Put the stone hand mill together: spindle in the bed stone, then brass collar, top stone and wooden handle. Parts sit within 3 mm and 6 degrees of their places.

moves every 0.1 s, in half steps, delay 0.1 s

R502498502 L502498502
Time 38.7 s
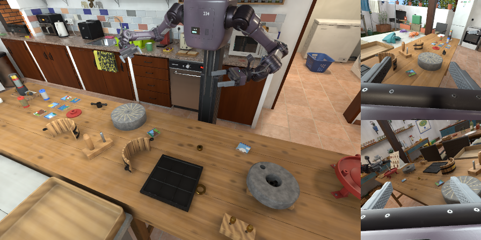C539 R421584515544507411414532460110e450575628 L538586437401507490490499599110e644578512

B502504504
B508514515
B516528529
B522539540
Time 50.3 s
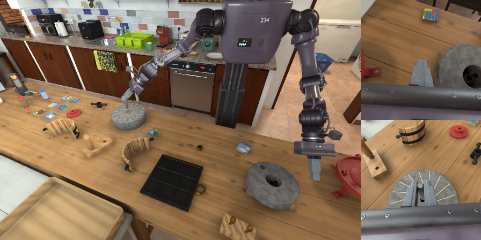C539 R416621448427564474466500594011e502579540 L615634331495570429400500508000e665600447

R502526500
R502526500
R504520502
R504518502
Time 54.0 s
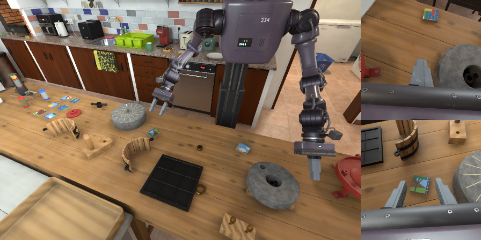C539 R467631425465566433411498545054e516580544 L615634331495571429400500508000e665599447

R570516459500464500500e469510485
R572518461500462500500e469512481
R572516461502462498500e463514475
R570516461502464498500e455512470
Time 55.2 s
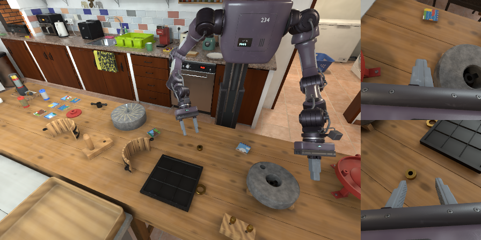C539 R515644397528569433408499461054e490589519 L615634331495571429400500508000e665599447

R522502491
R506498502
hold
hold
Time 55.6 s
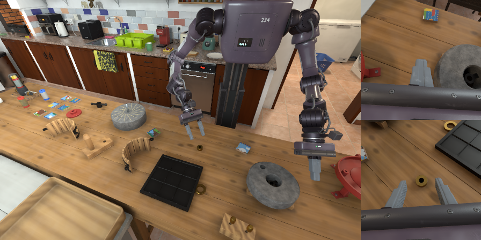C539 R518644396531569435410499456054e489590517 L615634331495570429400500508000e666599447

hold
hold
R500500500
hold
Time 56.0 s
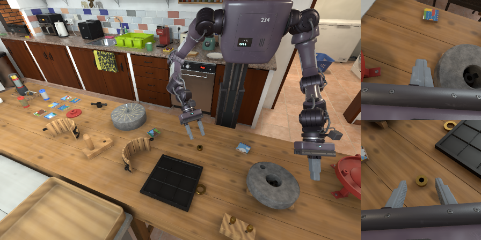C539 R518644396531569434410500457054e489590517 L615634331495571429400500508000e665599447

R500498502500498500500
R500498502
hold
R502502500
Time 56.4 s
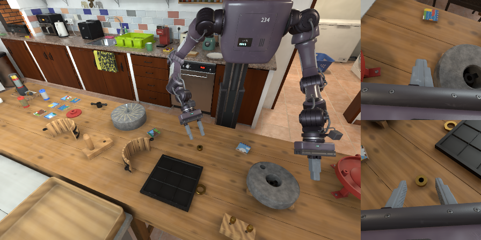C539 R517644396532569435410500456054e489590516 L615634331495570429400500508000e665599447

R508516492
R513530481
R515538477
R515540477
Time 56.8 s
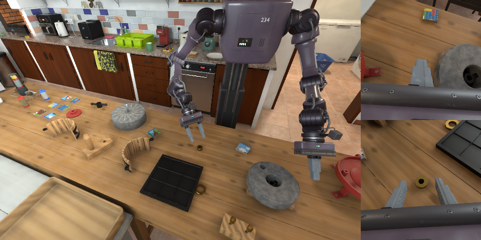C539 R519649393532569435410500456054e491593512 L615634331495570429400500508000e665599447

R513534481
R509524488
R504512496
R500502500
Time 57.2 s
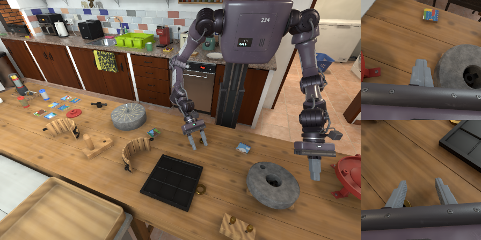C539 R522656388532569435410500456054e492595509 L615634331495570429400500508000e665599447

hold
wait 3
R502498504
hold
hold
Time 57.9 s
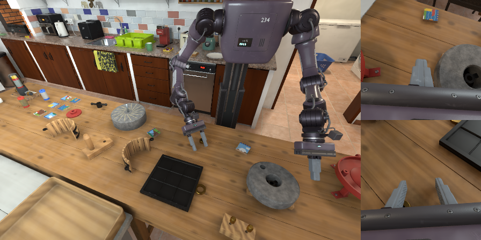C539 R522656389532569435410500456054e492595509 L615634331495570429400500508000e665599447

hold
R503482518e503496516 L500500504506500500500
R506466538e499486536 L498502506514500499500
R506458560e496472554 L498502510520500499500
R509456574502500500500e495462566 L498502512522500499500
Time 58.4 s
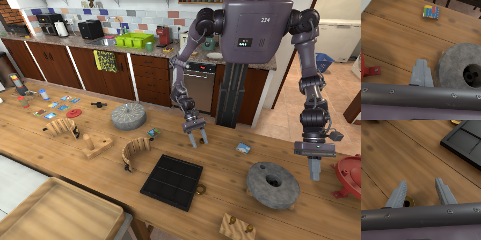C539 R522650396532569435410500456054e492592517 L615635332495577436400500508000e661600446

R509462570 L498502510520500499500
R508472552 L498504508516500499500
R505484526 L498502504508500500500
R502494508
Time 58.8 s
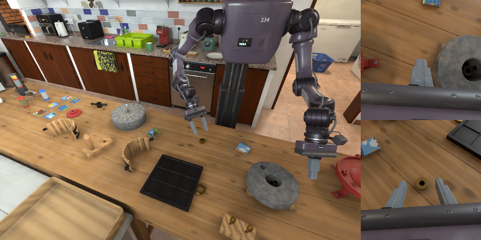C539 R524644407532569435410500456054e492585527 L614635333495584445400500508000e654601444

L502498502
hold
R502502500
R502516494
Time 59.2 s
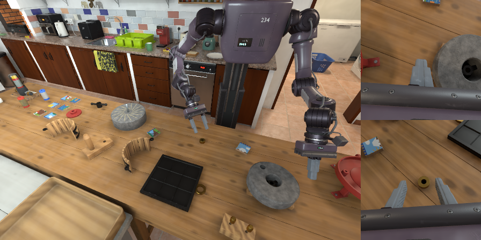C539 R524644407532569435410500456054e492585527 L614635333495584445400500508000e654601444

R503532484
R505540478
R509540478
R509534482
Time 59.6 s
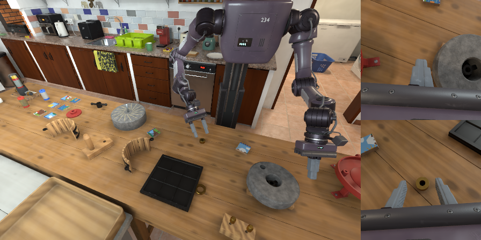C539 R524652403532569435410500456054e493589522 L614635333495584445400500508000e654601444

R508524488e515520483
R504512496e512514492
R502502500e504506496
Re500502496
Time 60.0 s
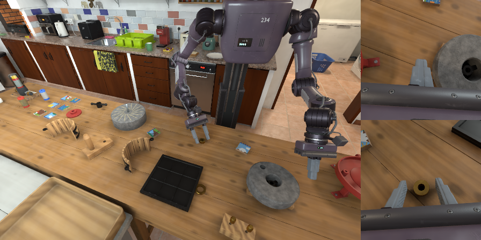C539 R526656401532569435410500456054e495592520 L614635333495584445400500508000e654601444

hold
R500500502500502500460
R502498502500502500460
R502498502500500502460
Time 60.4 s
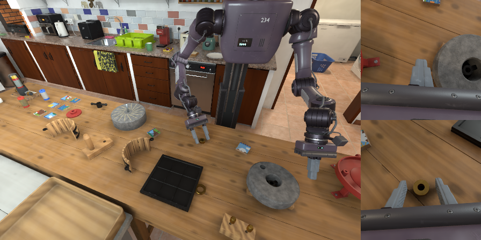C539 R526656400531569435410500457054e495592520 L614635333495584445400500508000e654601444

hold
R500498502500500500460
R500498502500500500466
hold
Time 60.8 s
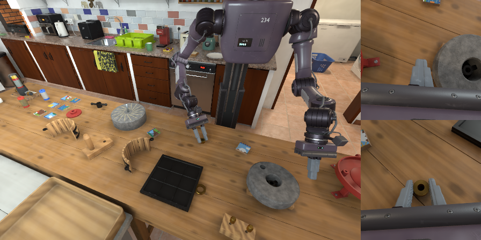C539 R526656401531570435410500456029e495592520 L614635333495584445400500508000e654601444

hold
R502494502
R502472502
R500446502
R500418502
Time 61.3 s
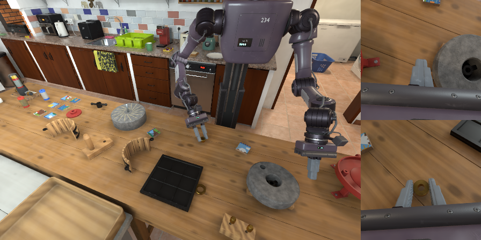C539 R525650400531570435410500457029e493591521 L614635333495584445400500508000e654601444

R498400504500502500500e476484503
R480400511500510498500e483480513
R459414518500518500500e489474524
R437446527498528500500e508472542
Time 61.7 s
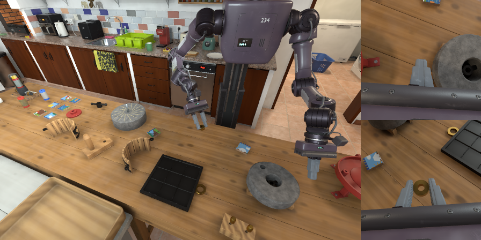C539 R519628403524570432406500466029e489585524 L614635333495584445400500508000e654601444

R421476531498536500500e528478553
R413492536500538500500e540482552
R413496536500538500500
R415496536500538500500
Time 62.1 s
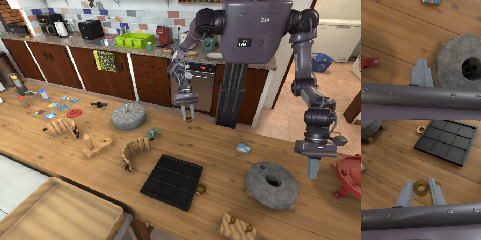C539 R502627410507570428401500490029e497580536 L614635333495584445400500508000e654601444

R415496536500540502500
R413496538500538502500
R413496538500538500500e553508518
R415496538500538500500e564526505
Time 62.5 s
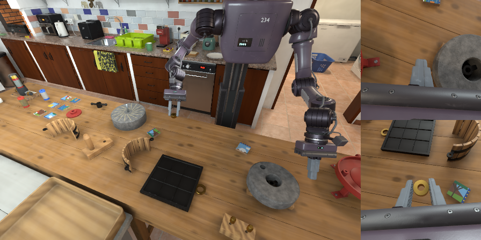C539 R480626418484570430403500523029e507578543 L614635333495584445400500508000e654601444

R418496539500538500500
R416494539500538502500
R414494540500538502500
R416496539498540500500
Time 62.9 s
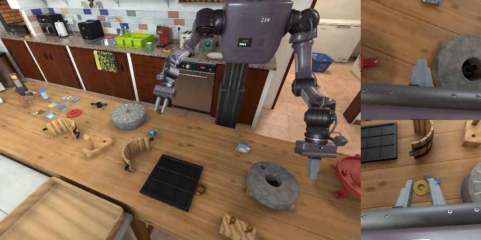C539 R461625427464570438413500550029e514580543 L614635333495584445400500508000e654601444

R416496541498538500500
R416494541500538500500e503518486
R418494541500538500500
R418494541500538502500
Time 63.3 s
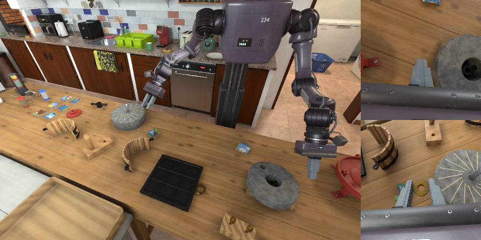C539 R442625436448569450432501573029e515583541 L614635333495584445400500508000e654601444

R418494543500538502500
R420494543500538500500
R420494543500538500500e479522471
R424494539500536500500e479522469
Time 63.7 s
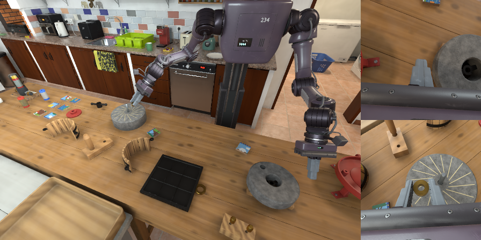C539 R426624444437569465452500588029e511587536 L614635333495584445400500508000e654601444

R433494537500532502500e477516473
R461494524500520502500e483506485
hold
hold
